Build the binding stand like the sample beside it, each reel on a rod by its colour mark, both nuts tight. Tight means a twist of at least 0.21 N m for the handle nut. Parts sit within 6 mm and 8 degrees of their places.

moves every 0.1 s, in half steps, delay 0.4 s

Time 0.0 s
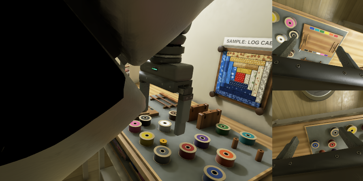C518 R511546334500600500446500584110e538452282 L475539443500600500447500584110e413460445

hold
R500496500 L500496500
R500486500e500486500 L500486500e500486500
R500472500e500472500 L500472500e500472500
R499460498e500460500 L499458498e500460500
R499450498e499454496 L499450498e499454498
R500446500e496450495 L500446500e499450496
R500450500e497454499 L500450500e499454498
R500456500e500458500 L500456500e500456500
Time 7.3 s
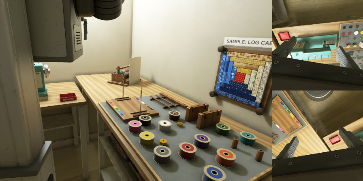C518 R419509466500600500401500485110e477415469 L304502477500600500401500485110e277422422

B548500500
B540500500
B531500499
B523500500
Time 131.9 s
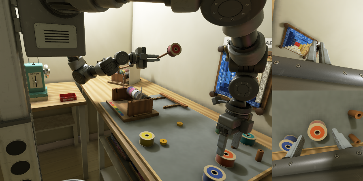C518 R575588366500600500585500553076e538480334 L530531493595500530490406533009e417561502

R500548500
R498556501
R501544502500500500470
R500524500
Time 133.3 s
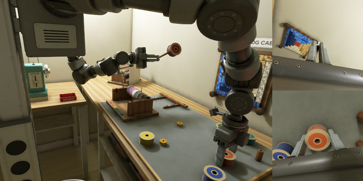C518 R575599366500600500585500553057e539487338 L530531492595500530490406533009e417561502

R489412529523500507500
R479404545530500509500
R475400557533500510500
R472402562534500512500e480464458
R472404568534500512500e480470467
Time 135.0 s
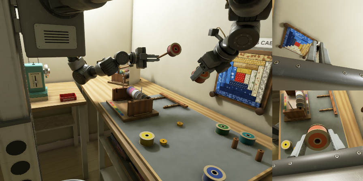C518 R557534408478570568587482547057e528471316 L530531493595500530490406533009e418561502

R467438583533500510500
R473462570526500508500
R482482553519502506500
R491494528
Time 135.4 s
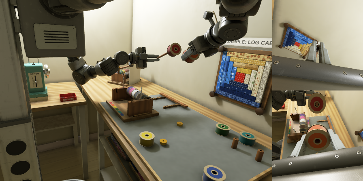C518 R550517425473550582588478542057e528472315 L530531492595500530490406532009e418561502

hold
R500500500502500499500
hold
hold
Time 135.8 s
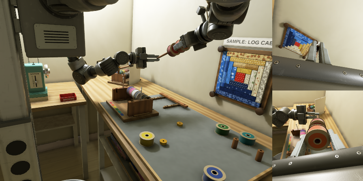C518 R545510438471534589590476538057e531475320 L530531493595500530490406533009e418561502

R492508522
R486516539
R486516539
R494508525
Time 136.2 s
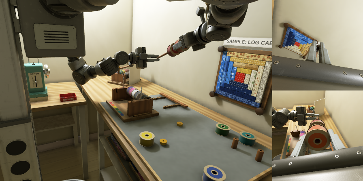C518 R545510438472534590590476537057e531475320 L530531492595500530490406532009e418561502

hold
R498500501
R499500498
hold
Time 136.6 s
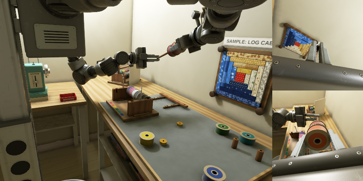C518 R543513444471534590590476538057e533476324 L530531493595500530490406533009e418561502

hold
R492508522
R487514538
R487516542
R490512533500500500519
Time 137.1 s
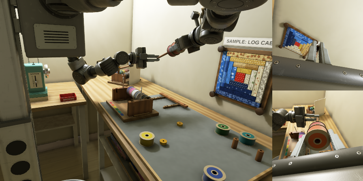C518 R542513445472534590590476537057e534477325 L530531492595500530490406532009e418561502

R494506519
R497502505e504494507
hold
hold
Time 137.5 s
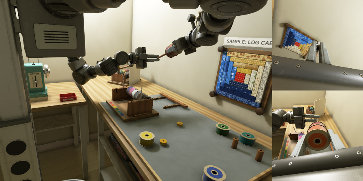C518 R540516452471534590589476538057e537478330 L530531493595500530490406533009e418561502

hold
hold
R507492470496500499500
R511490439491500497500
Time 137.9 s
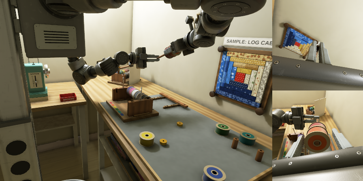C518 R540516453471534590589476538076e537478331 L530531492595500530490406532009e418562502

R499510416478500492500
R481540407469500489500
R467564410462500487500
R462578418460500488500
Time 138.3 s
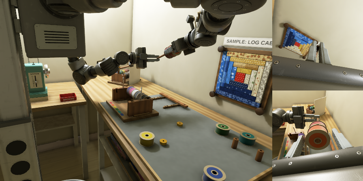C518 R541515448472537589589476538076e535476327 L530531493595500530490406533009e418562502

R460582425460498488500
R459586427460498488500
R457586430460500488500e496494495
R456586432460500488500
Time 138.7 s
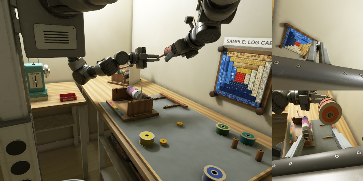C518 R537524431475556579588478542076e530473319 L530531492595500530490406532009e418562502

R457586434460500488500
R455590435460500488500
R458590438463500489500
R458590438461500490500
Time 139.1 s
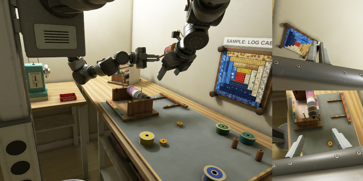C518 R528544415482579558586484548076e528472315 L530531492595500530490406532009e418561502

R459592440460500488500e538516557
R460592444462500487500
R464592449462500487500
R468586456465500489500
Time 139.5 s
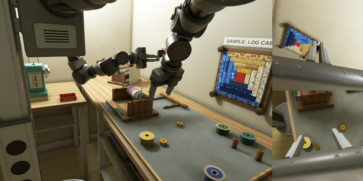C518 R520560403488592538585490552076e530475318 L530531492595500530490406532009e417561502

R479572469472500491500
R489554480479500494500
R497528491489500498500
hold
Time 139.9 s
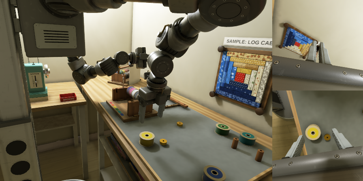C518 R512579392496599513585497553076e537480331 L530531492595500530490406532009e418561502

hold
hold
hold
R501526502
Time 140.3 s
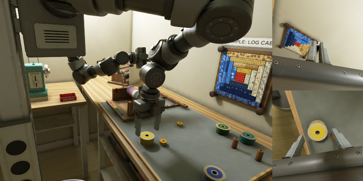C518 R510588389500600500584500554076e541488345 L530531493595500530490406532009e418561502

R501550502
R498556501
R500542500e496526506
R500524500e499510504
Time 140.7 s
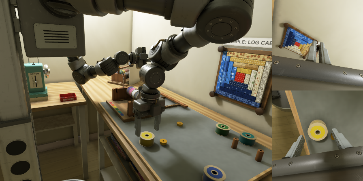C518 R510589389500600500584500554076e541488345 L530531492595500530490406532009e418561502

Re500502500
hold
R498498501500500500470
R498500501
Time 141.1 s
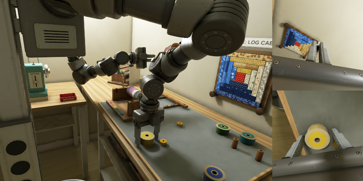C518 R511599389500600500584500554076e540495346 L530531492595500530490406532009e418561502

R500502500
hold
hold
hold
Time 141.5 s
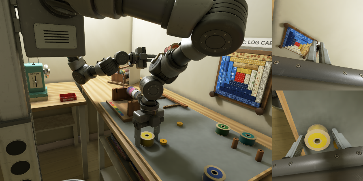C518 R510599389500600500584500554068e540495346 L530531492595500530490406532009e418561502

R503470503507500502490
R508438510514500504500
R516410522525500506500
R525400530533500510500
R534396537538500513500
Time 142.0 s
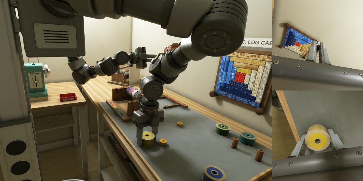C518 R510599389500600500584500554057e540495346 L530531492595500530490406532009e418561502

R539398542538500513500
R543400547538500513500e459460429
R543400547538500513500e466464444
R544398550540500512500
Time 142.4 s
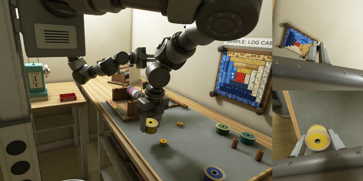C518 R514583393495599515585496553058e537485331 L530531493595500530490406532009e418561502

R544400549537500511500
R544400550538500513500
R545404552538500513500
R546402554540500512500
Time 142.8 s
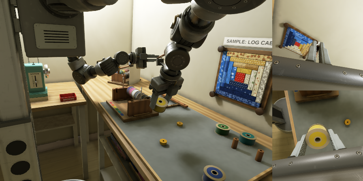C518 R523560403486589544585488551057e527475314 L530531492595500530490406532009e418561502

R544402557537500511500
R543404559537500511500
R543406564538500513500
R540412569538500513500
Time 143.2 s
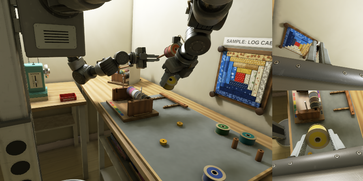C518 R532540413479573565586483547057e524474311 L530531492595500530490406532009e418561502

R534424571535500511500e524504532
R519448563530500507500e521506531
R506474551521502506500e518506523
R499492528511502502500e507508515
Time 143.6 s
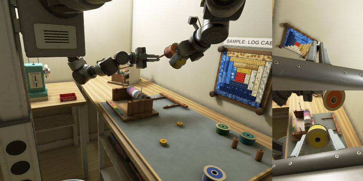C518 R540522424474554580588479543057e526473313 L530531492595500530490406532009e418561502

R497498509
hold
hold
R500500500
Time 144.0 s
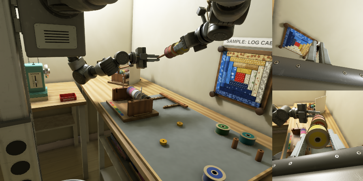C518 R545511437471534590589476538057e530475319 L530531493595500530490406532009e418561502

R497502509
R493508523502502499500
R489510529
R491508524503502501500
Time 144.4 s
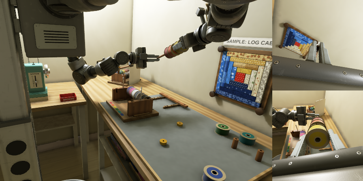C518 R544511438471533590589475537057e530475319 L530531492595500530490406532009e418561502

R494504515
hold
hold
R500500500
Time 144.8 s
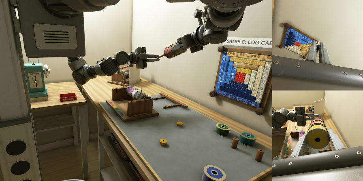C518 R543512442472532590590475537057e532476322 L530531492595500530490406532009e418561502

hold
R499500504
R494506519
R487512536
R486514541
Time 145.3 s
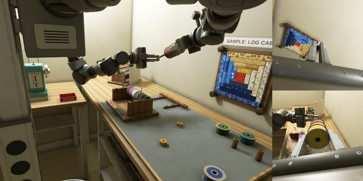C518 R543513443472532591590475536057e533476323 L530531492595500530490406532009e418561502

R490512533500500500519
R496506518
R497502505
hold
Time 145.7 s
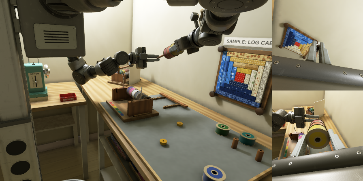C518 R541514448472532591590475536057e535478327 L530531492595500530490406532009e418561502

hold
hold
hold
R508492474496502499500
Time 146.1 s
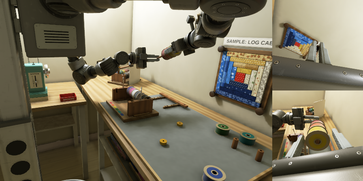C518 R540516451472532591590475536076e536478329 L530531493595500530490406532009e418561502

R521490444492504501500
R541508427482508504500
R557538430473512507500
R568562439467514509500e499484496
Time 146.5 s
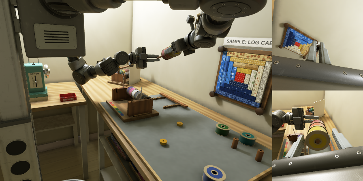C518 R540516451472532591590475536076e536478329 L530531493595500530490406532009e418561502

R572576450465516510500e508484512
R570582457465518508500
R567584461467518507500
R567584461468520505500
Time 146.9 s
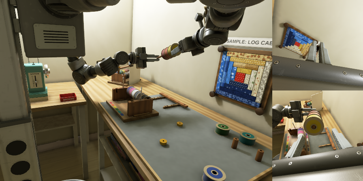C518 R548518439476541588592481534076e532475322 L529531492595500530490406532009e418561502

R566586463468522505500
R564588466468522505500
R564590470468522505500
R562590471469522502500
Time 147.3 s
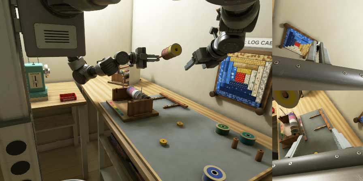C518 R564536428484562577597496524076e535474328 L530531493595500530490406532009e418561502

R560590471469524502500
R559594469468526500500
R556594473470526499500
R551594476472526499500
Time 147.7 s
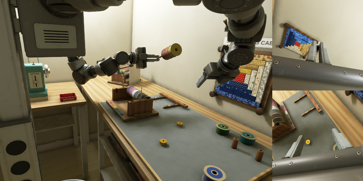C518 R577554421492577563600503509076e540477338 L530531492595500530490406532009e418561502

R544588481474524498500
R529574486480518496500
R514552491486514496500
R505526496
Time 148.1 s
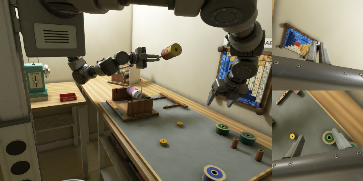C518 R589573415501589546600504491076e543483351 L530531492595500530490406532009e418561502

R502508499
hold
R498500501498500501500
hold
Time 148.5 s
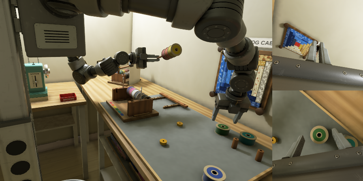C518 R595586413507594535598501479076e544489358 L530531493595500530490406532009e418561502

hold
R500524500
R500548500
R500556500
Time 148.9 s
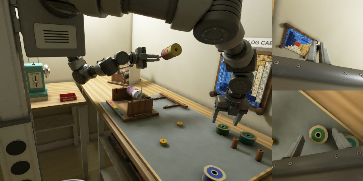C518 R595588413507594533598500478076e544489359 L530531492595500530490406532009e418561502

R501542502
R500524500
hold
hold
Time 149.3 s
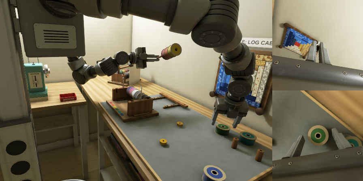C518 R595592413507594533598500478076e544493362 L530531492595500530490406532009e418561502

R498500501500500500470
hold
R500502500
hold
